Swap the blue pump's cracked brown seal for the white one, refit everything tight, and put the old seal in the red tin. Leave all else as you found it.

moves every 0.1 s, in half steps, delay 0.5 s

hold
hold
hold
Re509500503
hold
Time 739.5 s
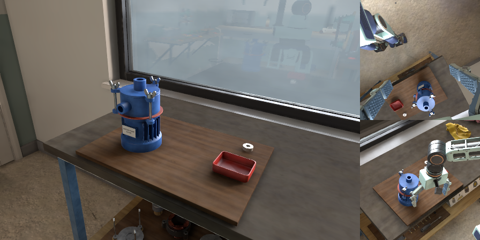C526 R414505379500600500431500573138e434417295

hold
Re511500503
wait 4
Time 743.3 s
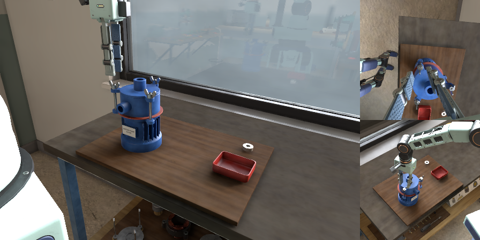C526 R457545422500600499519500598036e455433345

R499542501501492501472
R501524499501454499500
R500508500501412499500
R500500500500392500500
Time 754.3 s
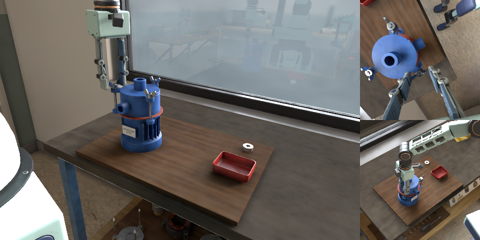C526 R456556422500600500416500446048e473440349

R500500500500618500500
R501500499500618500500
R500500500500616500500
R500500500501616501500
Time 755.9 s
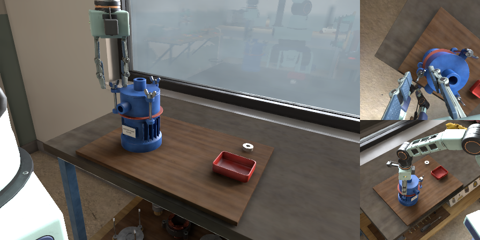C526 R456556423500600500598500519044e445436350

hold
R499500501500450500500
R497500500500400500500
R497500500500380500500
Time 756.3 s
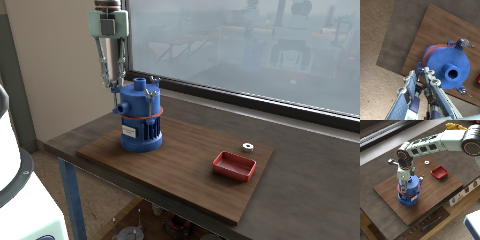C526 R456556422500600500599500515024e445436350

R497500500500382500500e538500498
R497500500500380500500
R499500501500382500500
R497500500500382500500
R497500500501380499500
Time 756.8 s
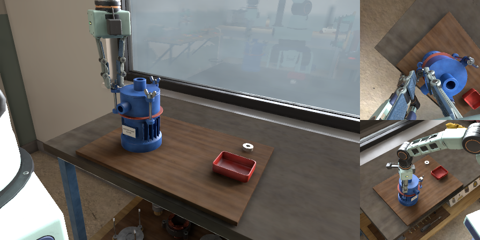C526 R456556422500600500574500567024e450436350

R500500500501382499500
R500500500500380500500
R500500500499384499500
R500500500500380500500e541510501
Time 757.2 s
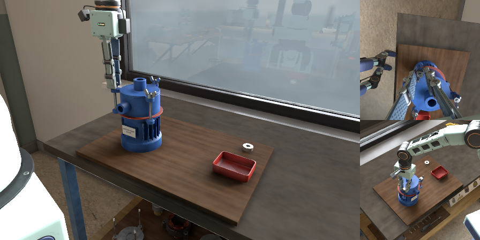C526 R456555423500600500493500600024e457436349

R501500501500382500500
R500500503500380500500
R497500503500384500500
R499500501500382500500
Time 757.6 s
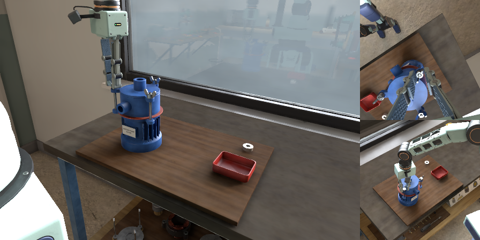C526 R456555422500600500418500557024e464437349

R499500501500382500500
R499500501500380500500e542520502
R497500500500380500500
R499500499500380500500
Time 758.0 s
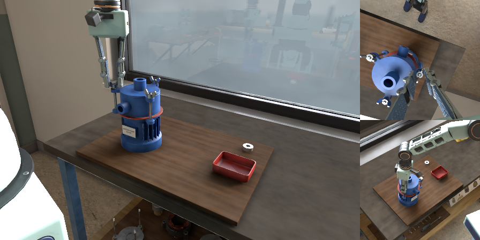C526 R456555422500600500408500461024e472440349

R497500500500382500500
R497500500501382499500
R499500499501380499500
R499500499500380500500e541532504
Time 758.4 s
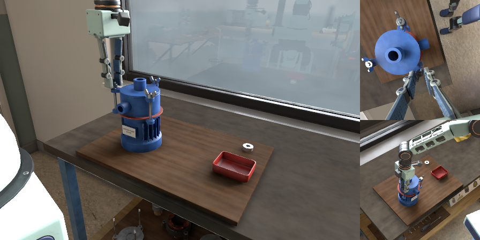C526 R456555423500600500463500407024e481443349

R500502500499382499500
R501502501500384500500
R500500503500380500500
R500500503500398500500
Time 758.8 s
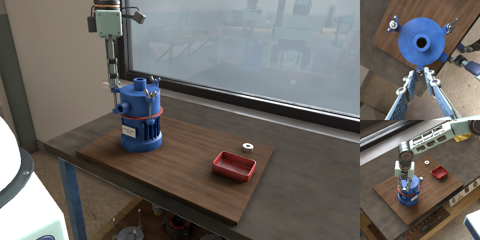C526 R455555423500600501549500413024e488448349

R500502503500480500500
R499502501501570501524e486484497
R500500500501612501500
R501500499500618500500
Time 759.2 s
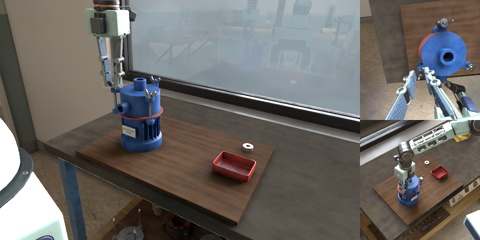C526 R455555422500600500599500484024e495455350

R500500500499618501500
R499500501499620501500
R501500499500618500500e469476498
R501500499500616500500
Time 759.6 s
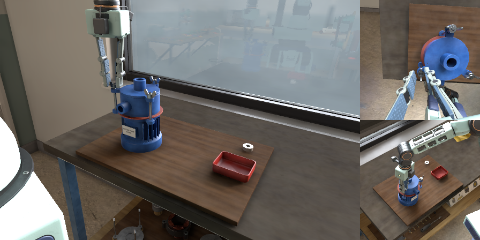C526 R455555423500600501590500457034e493453350

R500500500501618501500
R500500500500618500500
R500500500499616501500
R500500500500618500500
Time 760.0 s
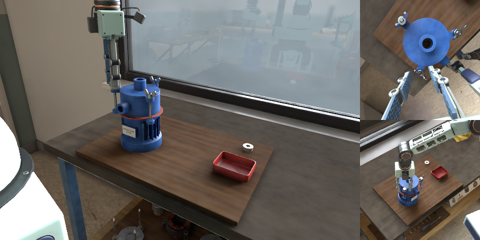C526 R455555423500600500523500403048e486447349

R500500500500620500500
R500500500500612500476
R501498501500570500500
hold
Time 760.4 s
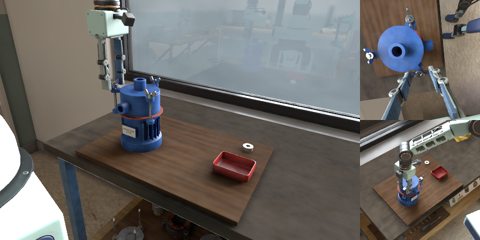C526 R455555423500600500439500421048e478442349

R500500500501502501500
hold
hold
hold
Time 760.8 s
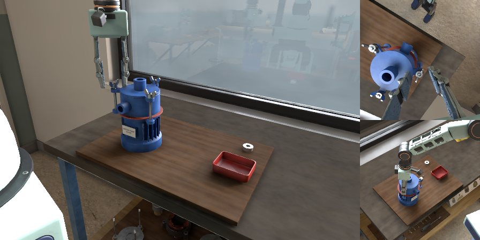C526 R456555423500600500401500484041e470439349

hold
R499500499499456499484e520508503
R499500499499412499500
R500500500500398500500
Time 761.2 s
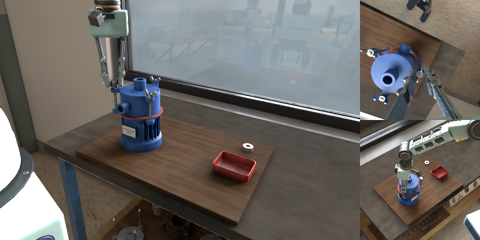C526 R456555423500600501401500485024e471439349

R499500499500396500500
R499500499500394500500
R499500499500396500500
R500500500500398500500
R500500500500404500500
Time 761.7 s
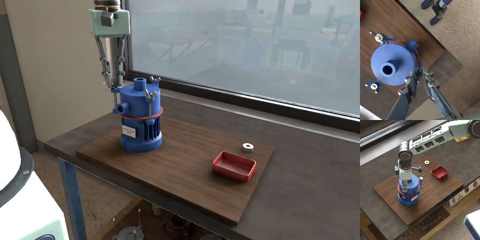C526 R456555423500600500421500439017e476441349

R500496500500440500500
R500492500500480500500
hold
hold
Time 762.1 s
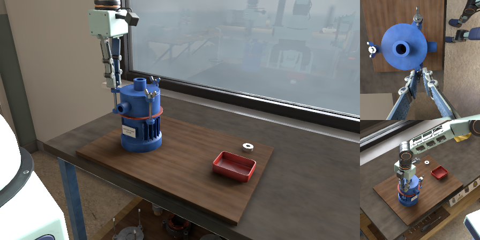C526 R456555422500600500488500401016e483444349

hold
hold
hold
R503500500
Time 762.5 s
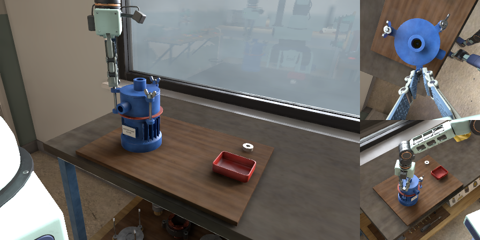C526 R456554422500600500515500401016e485445349

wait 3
R500484500
R506464500500504500500
R525446500500518500500e504482476
R549444498500536500500e507480470
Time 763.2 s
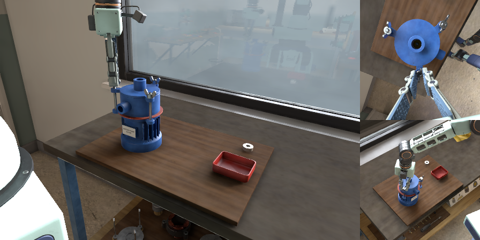C526 R456554422500600500515500401016e485445349

R582464499500560500500e511484472
R612490497500580500500
R626508497499590501500
R627516498500594500500
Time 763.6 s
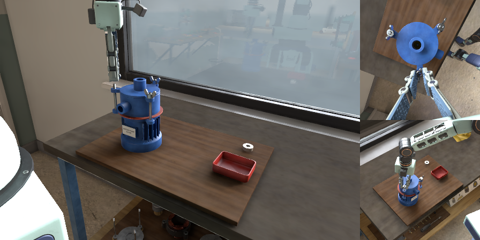C526 R460546422500600501505501400016e485443346

R624524499500592500500
R620534497500588500500
R603560497500576500500
R583586500500562497500
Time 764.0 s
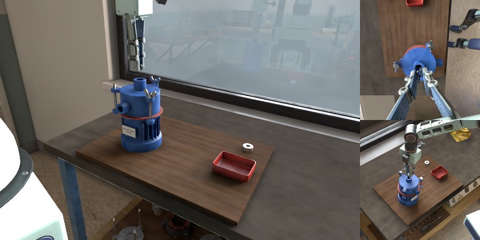C526 R484544422499600500448500415016e489441340

R561608501500546497500
R541618501501530499500
R525622500501518499500
R514622500501512499500e524566532
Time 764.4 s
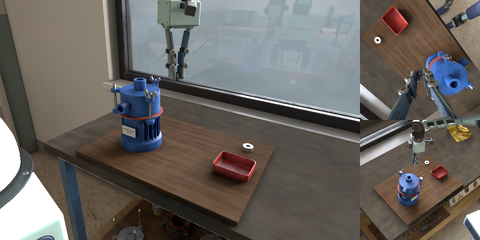C526 R506552421499600500410499456016e494446341

R506614500
R500598500
R497570500
R497540500
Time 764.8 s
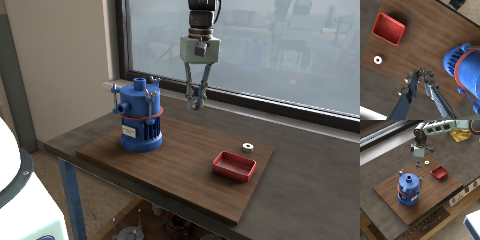C526 R516577421499600500402499482016e500458349

R500516500
R500504500
hold
hold
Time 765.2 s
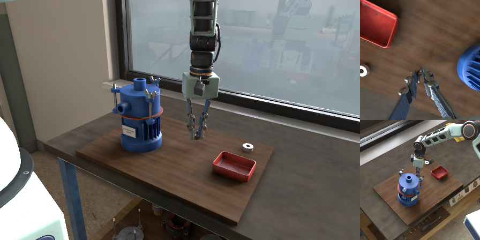C526 R517598421500600500401500484016e503471355

R500500500500500500514
hold
hold
hold
R500488500
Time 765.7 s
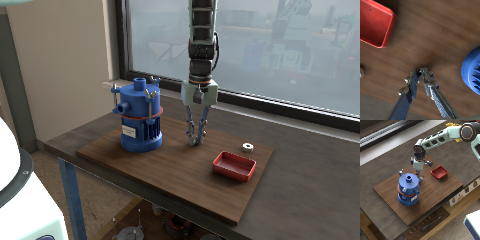C526 R517600421500600500401500484016e503472355

R500466500
R499436499500516500500
R497412497499540501500
R490396496499564501500
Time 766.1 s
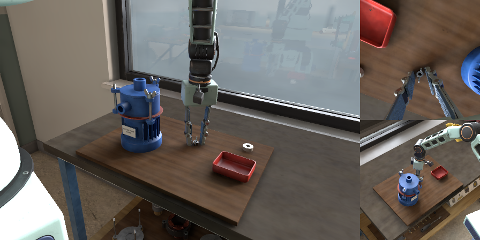C526 R517600421500600500401500484030e503472355

R479388490499584501500
R460390484500592500506
R446400475500594500500
R430406468499594501500
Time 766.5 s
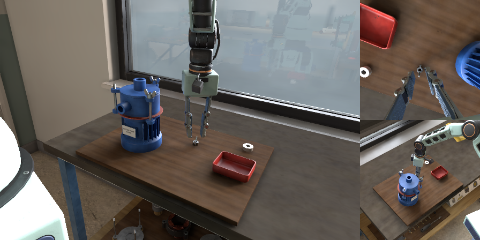C526 R517588420500600500400500498030e501464352

R420416464500590503500
R416426463500586503500
R418434464497580503500e439450457
R429454470497576503500
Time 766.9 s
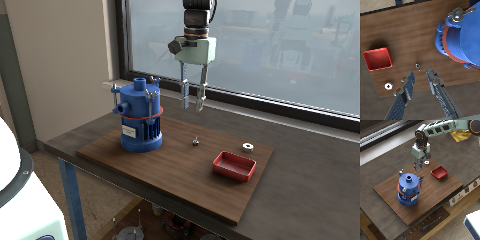C526 R509564417501600501421500561036e488445346

R447484477499568501500
R470510488499554501500
R486524495499538501500
R497522500499520501500
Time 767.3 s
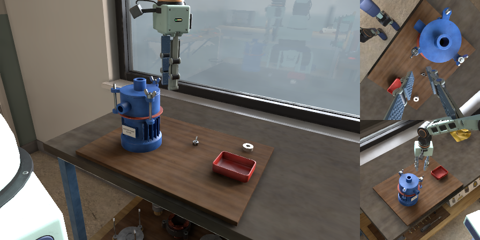C526 R491547409500600501474499597036e472430336

hold
R500502500
R500500500500500500500
hold
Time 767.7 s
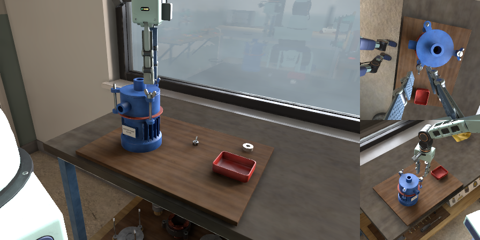C526 R484547406500600501515499599036e466428334

hold
R500520500
R500536500
R500540500
R500530500500490500472
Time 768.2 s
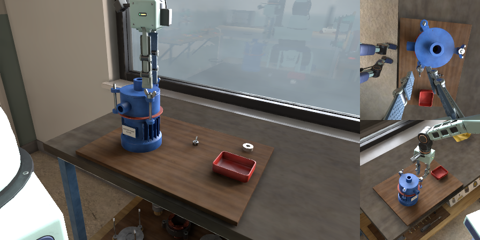C526 R484548406500600500519500598036e466428335

R499518499500450500500
R500504500501406499500
R500500500501386499500
R500498500500382500500
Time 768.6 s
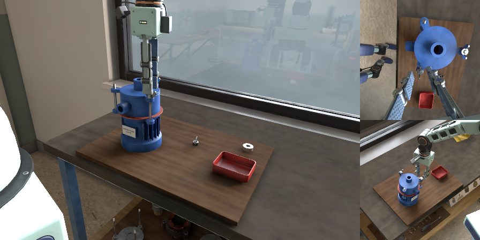C526 R484554406500600500519500598036e467430338

R500498500499380499500
R500498500499380499500e538506490
R500498500500382500500
R500498500500382500510
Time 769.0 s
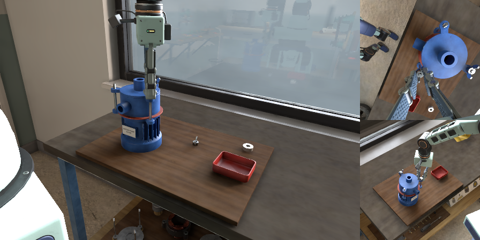C526 R484557406500600501462500592017e471431338

R500498500500382500507
R500498500500380500500
R500500500500382500500
R500500500500384500500
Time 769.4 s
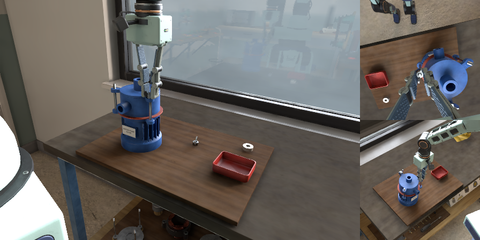C526 R483557406500600500403500526016e479433336

R500500500501382499500
R501500499501382499500e541520490
R501500499499382499500
R500500500499382499500
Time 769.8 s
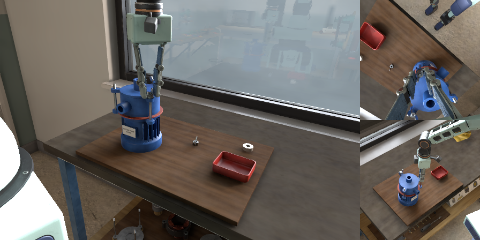C526 R483556406500600500419500441023e487435334

R500500500500380500500
R500500500500380500500
R500500500500382500500e544534492
R500500500500382500500
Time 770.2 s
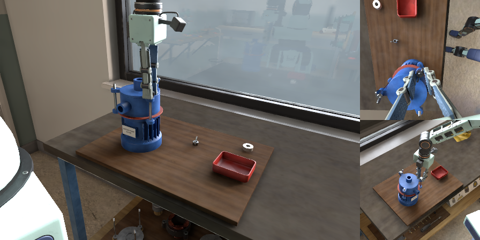C526 R483556406500600500495500400023e495439332

R500500500500382500500
R500500500500396500500
R500500500500480500500
R499502499500570500524e482482502
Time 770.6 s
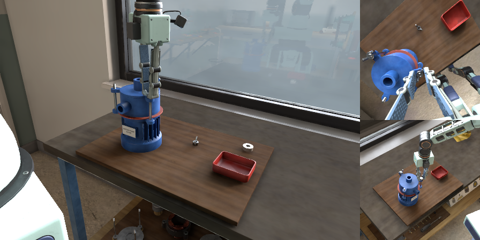C526 R483556406500600500575500434023e504445331

R497500500500612500500
R500500500501618501500
R500500500501620501500
R500500500499618501500
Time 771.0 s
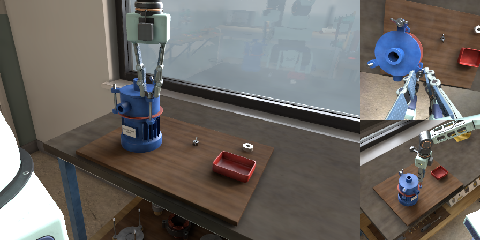C526 R484556406500600500598500478023e509450330

R500498500499618501500
R500500500500616500500
R500500500500620500500
R500500500500618500500e466482506
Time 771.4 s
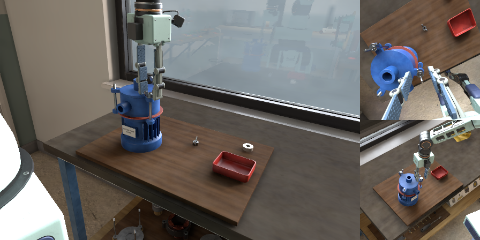C526 R483556406500600500544500410047e501443331

R500498500500620500500
R499500499501616501500
R499500501501618501500
R500500500500616500500
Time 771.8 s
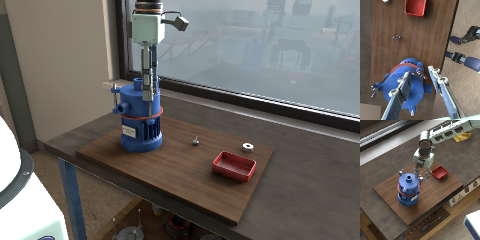C526 R483556406500600500468500405047e492438333

R501500501500618500500
R500500500499620501500
R500500500499618501500
R500500500500620500500
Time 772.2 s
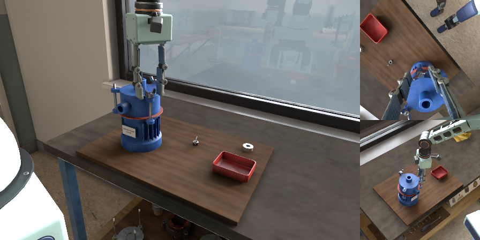C526 R483556406500600500406500466047e484434334

R500500500500618500500
R499498499500618500500e475494506
R500500500500616500500
R500500500500620500500
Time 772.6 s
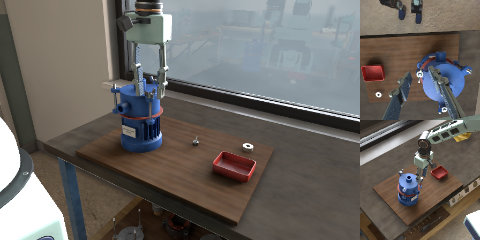C526 R484556406500600500415500553047e476432337

R500500500501618501500
R500500500501616501500
R500500500500616500500
R499500501500618500500
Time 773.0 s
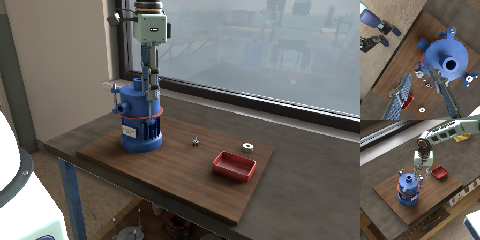C526 R483556406500600500488500599047e470431339

R500500500500618500500
R501500499500608500476
R500500500500566500500
R500500500500522500500
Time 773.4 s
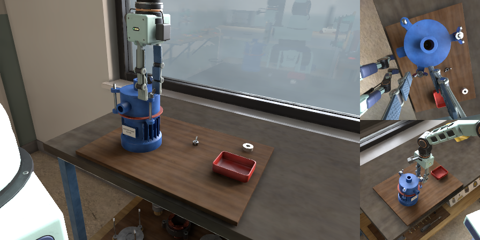C526 R484556406500600500570500571047e463430340

hold
hold
hold
hold
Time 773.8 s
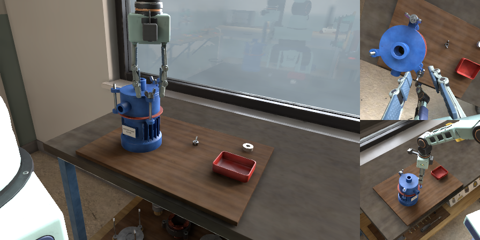C526 R483556406500600500600500506041e458431342

hold
R500500500500450500500
R500500500500400500500
R500500500500382500500e535500490
R500500500499382499500
R500500500500382500500
